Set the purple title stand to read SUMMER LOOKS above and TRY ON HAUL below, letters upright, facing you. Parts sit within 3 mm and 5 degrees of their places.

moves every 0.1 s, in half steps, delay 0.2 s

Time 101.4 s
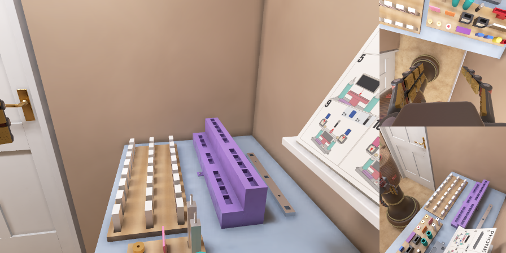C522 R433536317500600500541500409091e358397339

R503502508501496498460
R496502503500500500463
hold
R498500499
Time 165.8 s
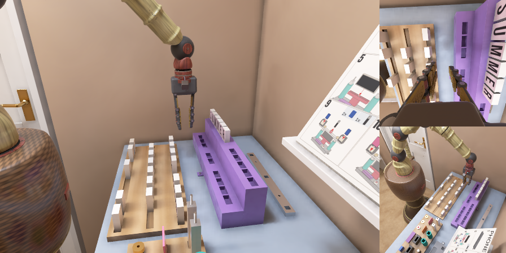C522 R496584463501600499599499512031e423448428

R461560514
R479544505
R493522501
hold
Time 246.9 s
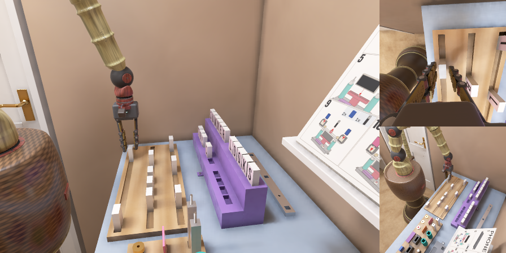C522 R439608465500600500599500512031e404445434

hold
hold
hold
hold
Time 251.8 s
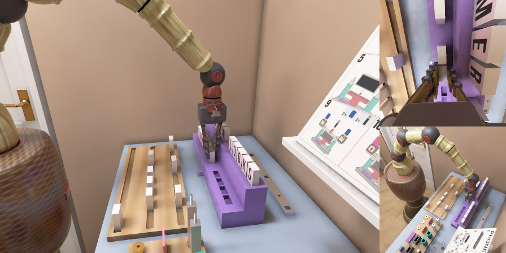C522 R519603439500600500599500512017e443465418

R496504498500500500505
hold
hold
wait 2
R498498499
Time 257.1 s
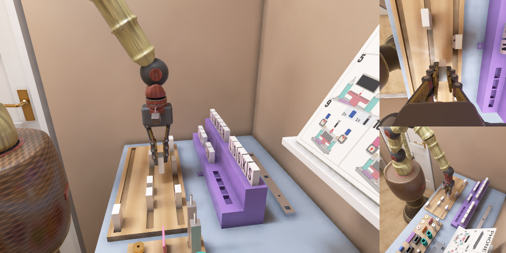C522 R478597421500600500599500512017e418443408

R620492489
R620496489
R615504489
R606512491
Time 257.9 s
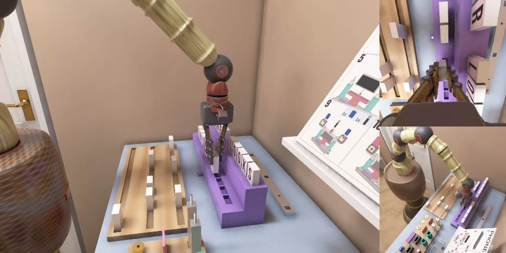C522 R520596417499600500599501512017e441460406

hold
hold
hold
R498504499
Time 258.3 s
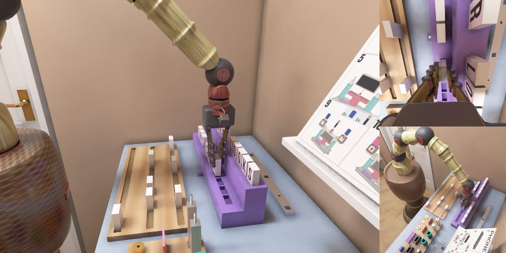C522 R522598417500600500599500512017e443461406

R498508499
R498512499
R497512501
R497514501
R498516499
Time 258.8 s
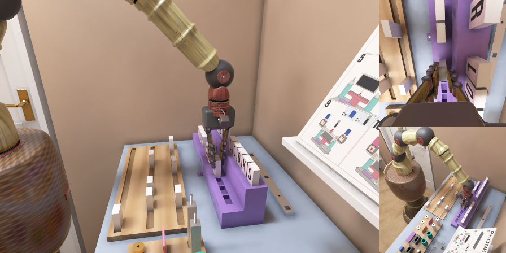C522 R522600417500600500599500512017e443462406

R498516499
R498514499
hold
hold
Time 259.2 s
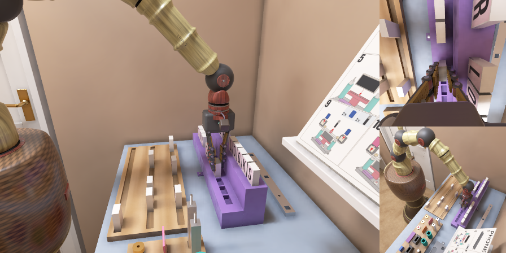C522 R522602417500600500599500512017e445464406

R498502499500500500510
R496502498500500500505
hold
hold
hold
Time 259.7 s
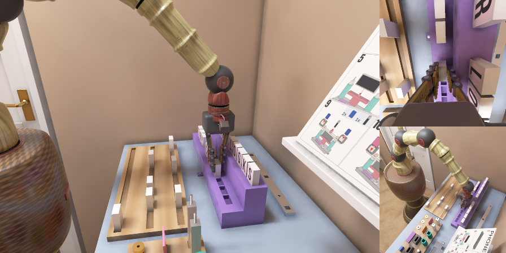C522 R522603417500600500599500512017e445464406

hold
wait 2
R497476501
R497450501
R498420499
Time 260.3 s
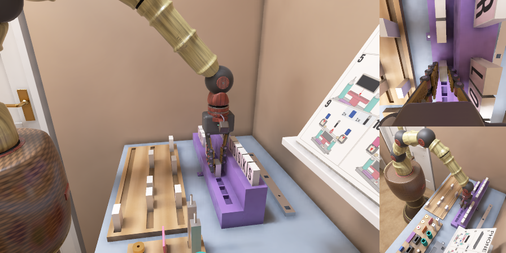C522 R521604417500600500599500512022e445464406

R490414497500500500509
R476422495
R453446492
R425474484
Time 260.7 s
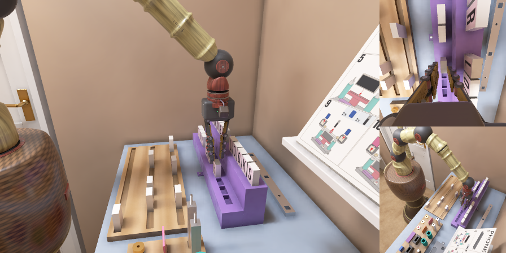C522 R521593417500600500599500512022e439456406

R406490482
R394504480
R390514478
R390524478
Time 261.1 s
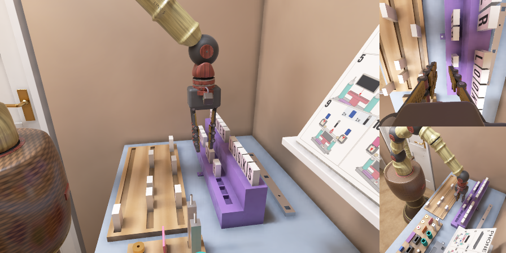C522 R508583414501600500599499512031e428446404

R395530478
R396538479
R401544479
R414552483
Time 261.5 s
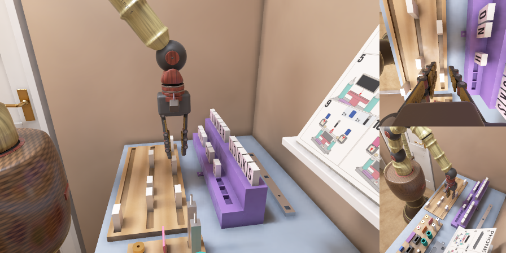C522 R487587410501600500599499512031e417440402

R433556486
R460554491
R479542494
R494524499
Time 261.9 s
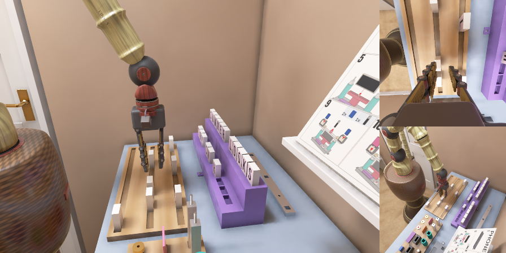C522 R470596407501600500599499512031e414439401

hold
R498500499
hold
hold
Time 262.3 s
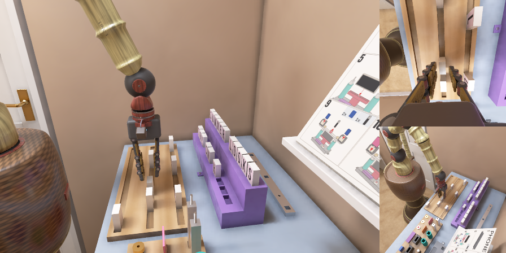C522 R467602407500600500599500512031e416442401

R498520499
R498540499
R496548498
R498540499500500500481
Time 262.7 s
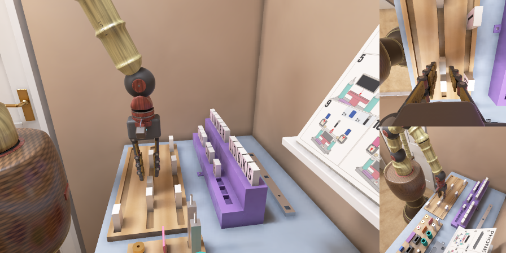C522 R467602407500600500599500512031e417443401

R498526499
R498516499
hold
hold
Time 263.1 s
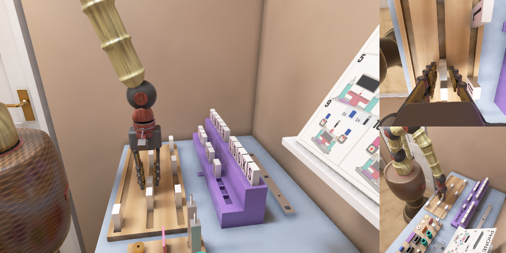C522 R467611407499600500599501512031e423448402

hold
R498502499
hold
hold
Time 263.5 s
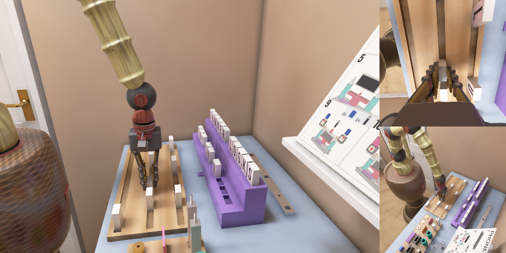C522 R467611407500600500599500512017e423448402

hold
R500478500
R503452499
R521428499
R538426499
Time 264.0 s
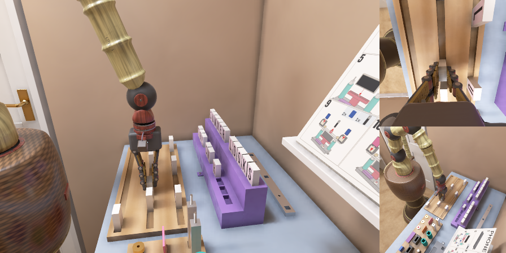C522 R467611407500600500599500512017e422448402

R570430499
R588442500
R601452500
R606460500
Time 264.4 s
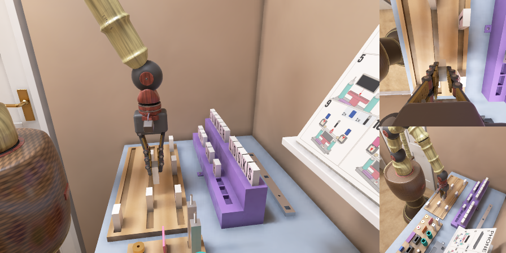C522 R474596406500600500599500512017e416441400

R608464499
R608468499
R608472499
R606482500
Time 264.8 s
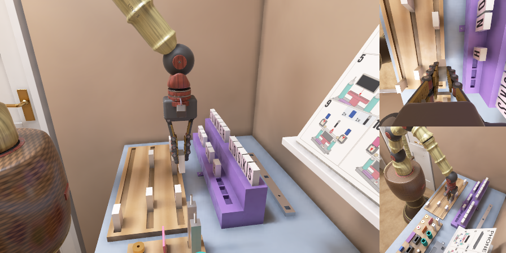C522 R496587406499600500599501512017e424443400

R592502500
R574526499
R545554500
R521570499
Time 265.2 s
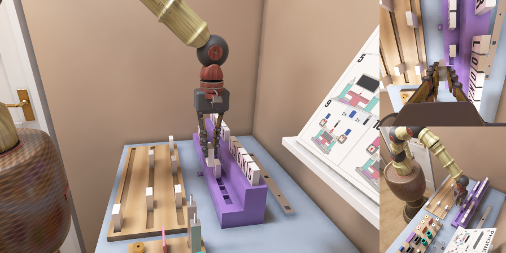C522 R515583406499600500599501512017e435451400

R502568501500500500500
R498550499
R497526501
hold
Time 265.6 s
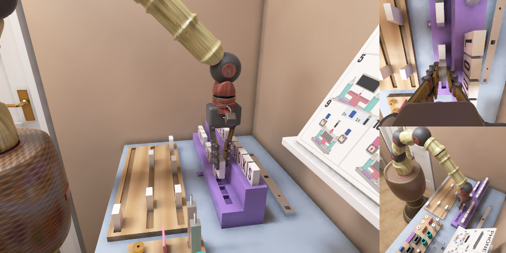C522 R523594406499600500599501512017e443460400

hold
hold
hold
R498504499
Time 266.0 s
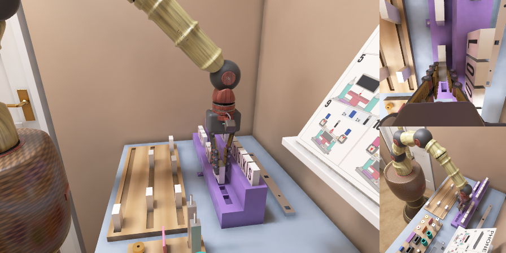C522 R523598406499600500599501512017e444462401

R498506499
R498510499
R498512499
R498514499
R496516498
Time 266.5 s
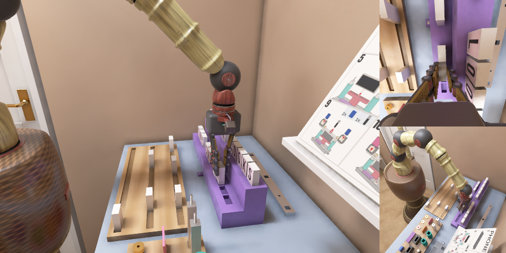C522 R523599406499600500599501512017e444463401

R496518498
R498514499
R498508499
hold
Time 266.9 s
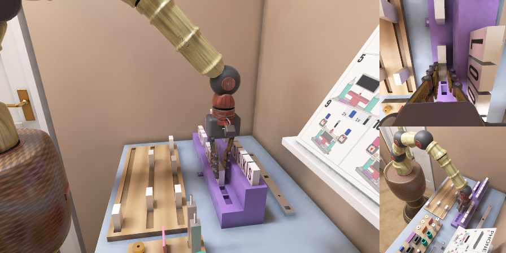C522 R523602406499600500599501512017e445464400

R498502499
hold
hold
R496502498500500500510
R496502500500500500505
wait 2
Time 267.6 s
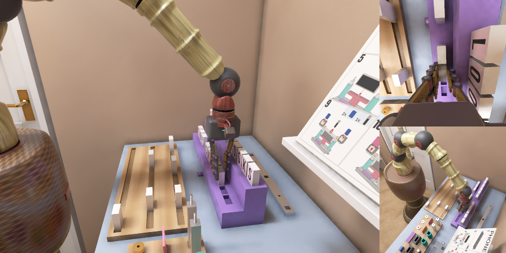C522 R523603406499600500599501512017e446465401

hold
hold
hold
hold
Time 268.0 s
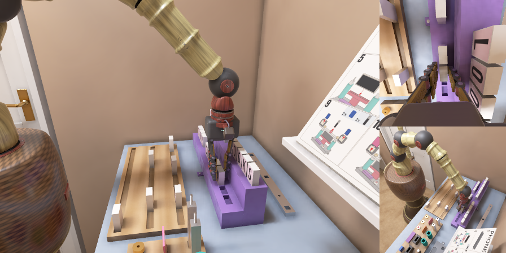C522 R523603406499600500599501512024e446465401

hold
R498476499
R498452499
R498428499
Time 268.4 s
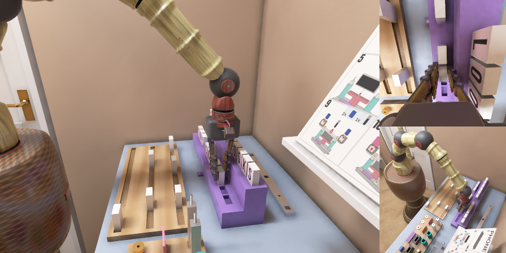C522 R523604406499600500599501512022e446465401

R492428498500500500509
R479442492
R456466485
R429498473500500500500
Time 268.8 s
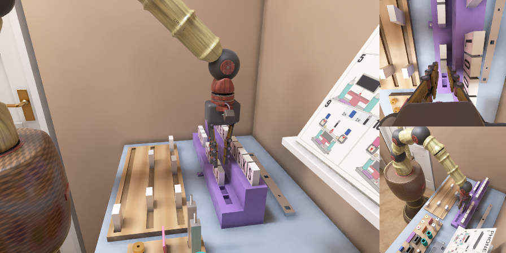C522 R522590406499600500599501512022e441458400

R412516466
R402534464
R405538466
R415546468
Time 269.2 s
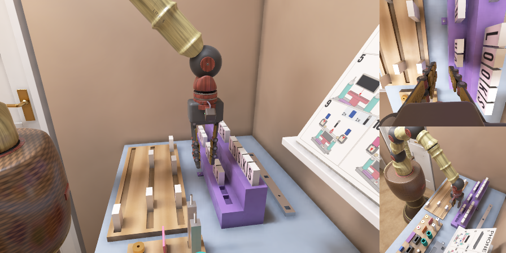C522 R510589401500600500599500512031e433450398

R427548472
R449544481
R471534490500500500500
R488518496
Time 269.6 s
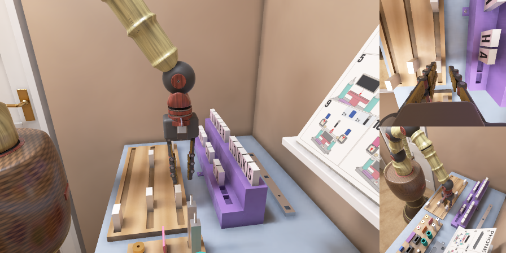C522 R492599395500600500599500512031e427448395

R496508498
hold
hold
R498520499
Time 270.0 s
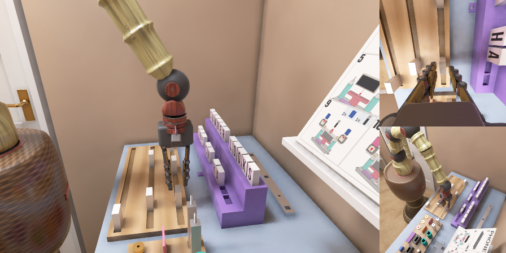C522 R490602394500600500599500512031e428449394

R498540499
R497550501
R500540500500500500481
R497526501
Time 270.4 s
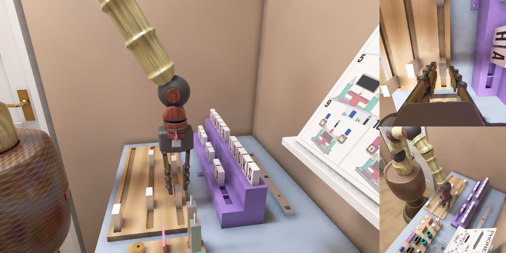C522 R490606394500600500599500512031e430451394

R498514499
hold
R498502499
hold
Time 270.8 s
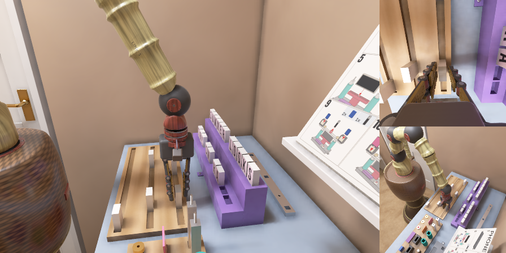C522 R490612394499600500599501512026e433455394

hold
hold
hold
R498474499
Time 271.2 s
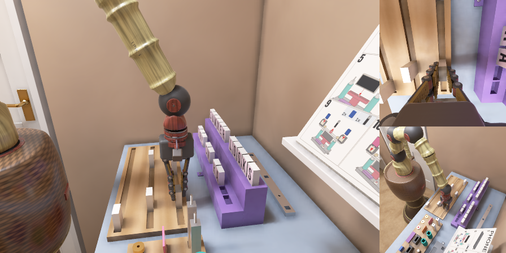C522 R490612394500600500599500512017e433455394

R502446501
R520416501
R539410502500500500500
R568416503
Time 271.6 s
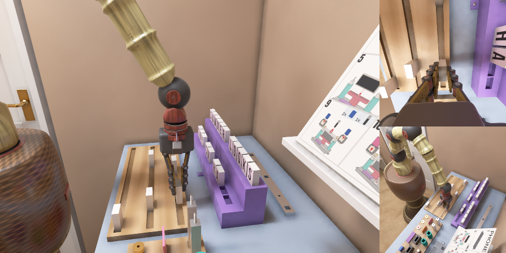C522 R490605394500600500599500512017e431452394

R588432504
R598444505
R598454505
R586476503
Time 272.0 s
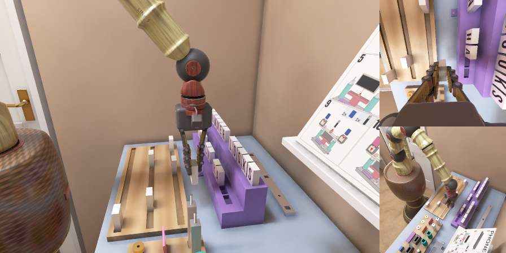C522 R502590394500600500599500512017e429447394

R570506504
R548546502
R530572502
R512572499
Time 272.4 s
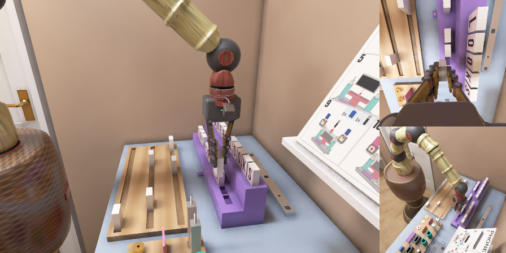C522 R522586395499600500599501512017e437453395

R503552499
R498526499
R496512500
hold
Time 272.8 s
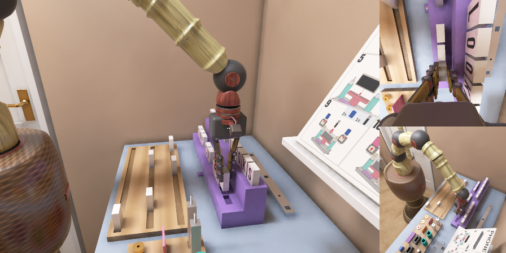C522 R525598395500600500599500512017e444462395

hold
hold
R497504501
R497506501
R497510501
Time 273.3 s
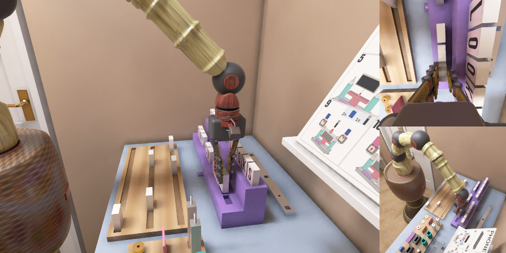C522 R524599395500600500599500512017e444462395

R497510501
R497514501
R498516499
R498516499
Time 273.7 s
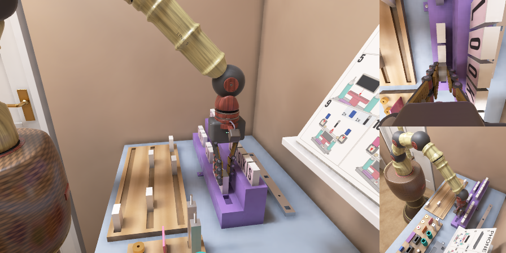C522 R524600395500600500599500512017e445463395

R498514499
hold
hold
hold
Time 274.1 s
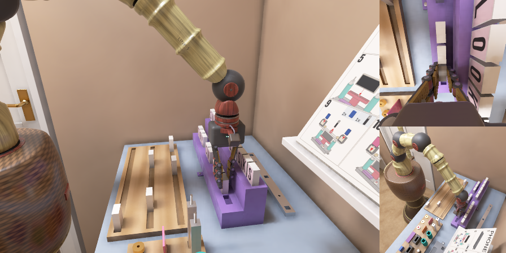C522 R524603395500600500599500512017e446465395

R497502501500500500510
R496502500500500500505
hold
hold
hold
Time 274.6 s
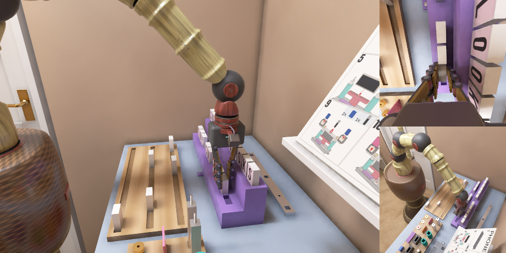C522 R524604395500600500599500512020e446465395

hold
hold
hold
hold
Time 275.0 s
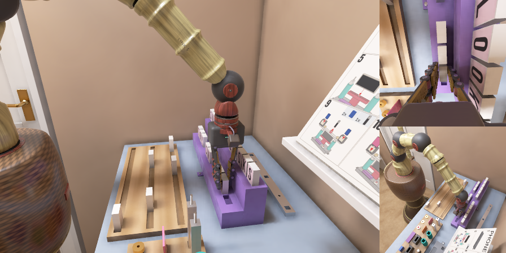C522 R524604395500600500599500512022e446465395

R498474499
R498448499
R499426502
R491428504500500500509
R478442522
R460462543
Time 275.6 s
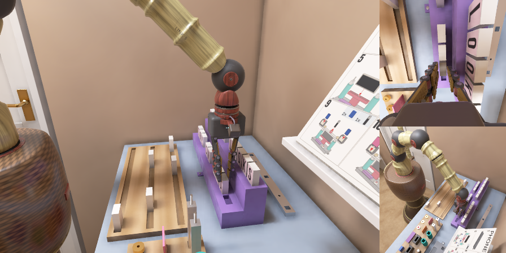C522 R524597395500600500599500512022e443460395

R438484565
R427496577
R422506584
R422510584
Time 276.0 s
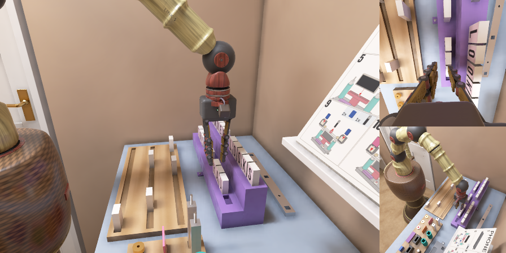C522 R517586403501600500599500512030e435452398

R423514582
R425518581
R425526581
R428534576
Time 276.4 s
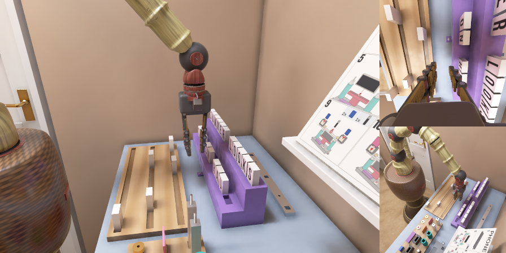C522 R504588417501600500599499512031e427447406

R436544564
R452550550
R470548532
R484540514
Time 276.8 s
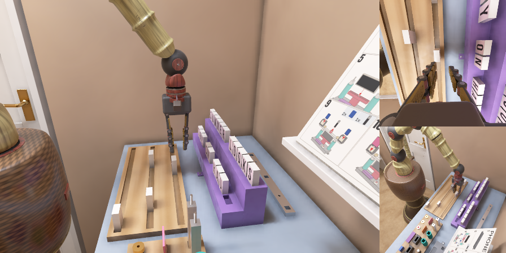C522 R490593433501600499599500512031e423446414

R495522502
R496510498
hold
hold
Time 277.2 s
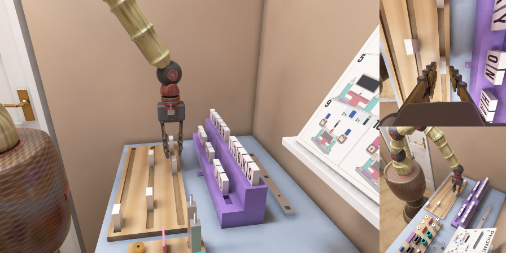C522 R484602439500600500599500512031e425450418

R501520498
R501538498
R498548499
R498540499500500500481
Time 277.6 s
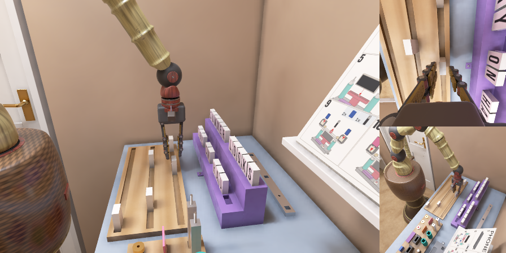C522 R484604439500600500599500512031e425451418

R498526499
R499514497
hold
hold
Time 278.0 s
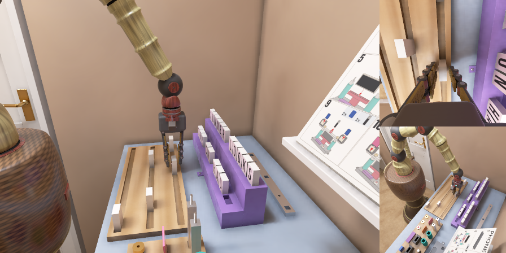C522 R485611440500600500599500512031e429456420

hold
hold
hold
hold
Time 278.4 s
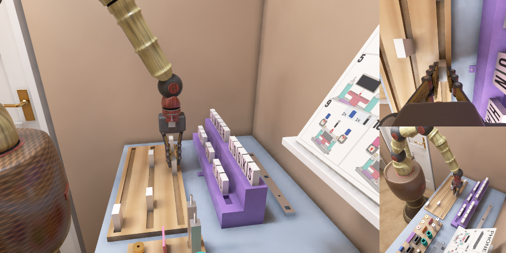C522 R484612439500600500599500512017e430456420

R498478499
R503452495
R515430479
R528426458
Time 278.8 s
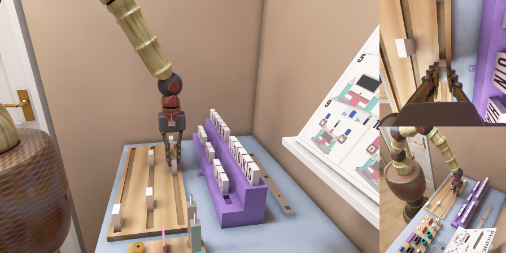C522 R485609439500600500599500512017e429455420

R544430439
R555434427
R559444418
R562450413
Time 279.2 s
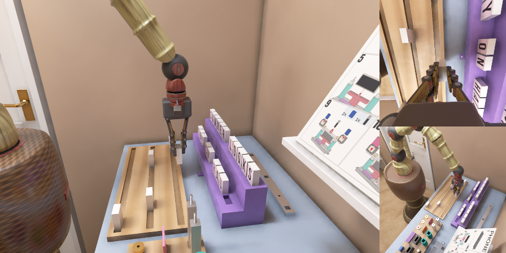C522 R491595431500600500599500512017e425448413

R565456412
R565458412
R565460412
R566462410
